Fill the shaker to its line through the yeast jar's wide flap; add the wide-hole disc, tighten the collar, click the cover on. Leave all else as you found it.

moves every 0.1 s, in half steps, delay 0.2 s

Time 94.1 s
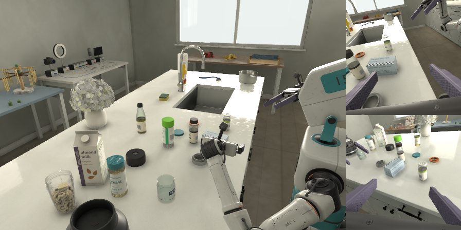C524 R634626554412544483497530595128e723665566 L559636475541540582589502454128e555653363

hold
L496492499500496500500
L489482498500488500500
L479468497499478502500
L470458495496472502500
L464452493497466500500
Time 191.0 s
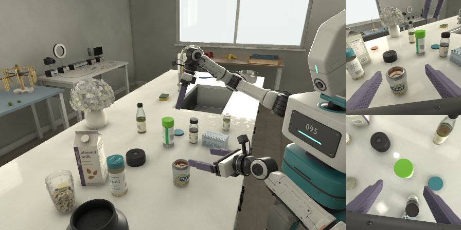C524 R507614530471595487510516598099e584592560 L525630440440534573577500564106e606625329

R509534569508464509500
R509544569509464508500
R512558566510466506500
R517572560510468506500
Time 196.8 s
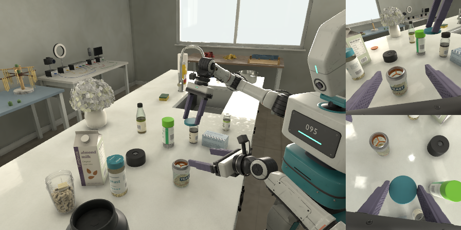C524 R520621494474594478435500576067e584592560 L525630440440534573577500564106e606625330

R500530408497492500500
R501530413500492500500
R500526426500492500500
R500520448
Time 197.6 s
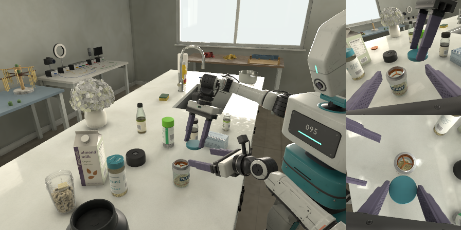C524 R521631463476594475428501570067e567589545 L525630440440534573577500564106e606625330

R488502487
R472506471502498501500e478490470
R458512456e470490458
R451512450
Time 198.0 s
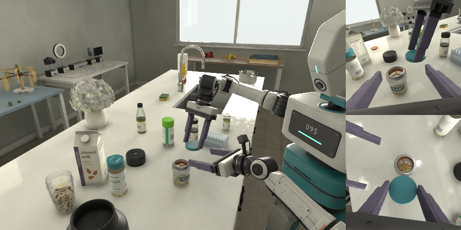C524 R519631461476594475428501569067e566589544 L525630440440534573577500564106e606625330

R452516451499498502500
R460520458
R477526475
R489530491
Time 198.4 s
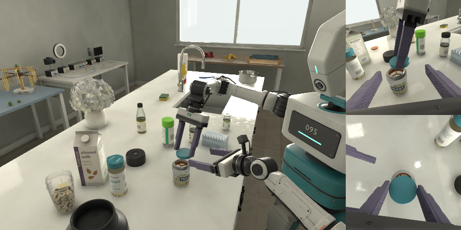C524 R508635451477594475427500568067e559588533 L525630439440534573577500564106e606625330

R497528500
R502522501
R500520500
R500520500
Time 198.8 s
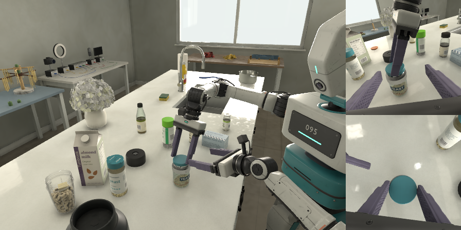C524 R506641448476594475427500568067e557591531 L525630440440534573577500564106e606625330

R500520500
R502522501
R500526503
R500532503
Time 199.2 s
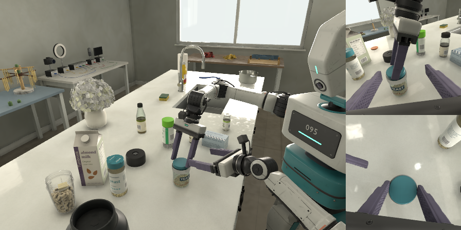C524 R506644448475593474427500568067e557592531 L526630440440534573577500564106e606625330

R500534503
hold
hold
R502522504
R502512504
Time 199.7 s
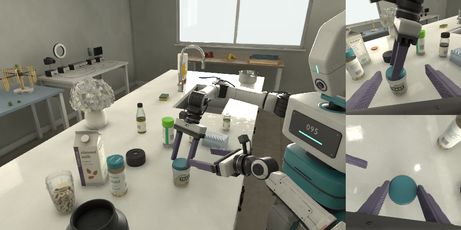C524 R506644448474593473427500568067e558593532 L526630440440533573577500564106e606625330

R502500504
R500488503
R502478501
R501472498
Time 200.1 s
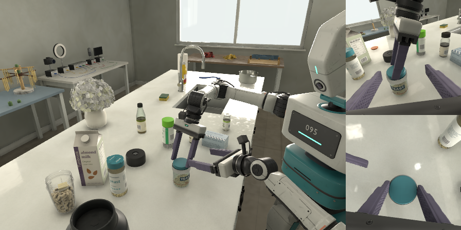C524 R506644448476594475427500568067e557593531 L525630439440534573577500564106e606626329

R501482498
R500490500
hold
hold
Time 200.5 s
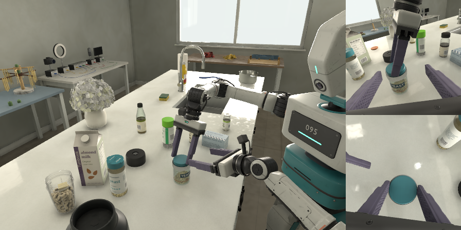C524 R507640448476594475427500568067e557591531 L525630440440534573577500564106e606625330

hold
hold
hold
R500500500
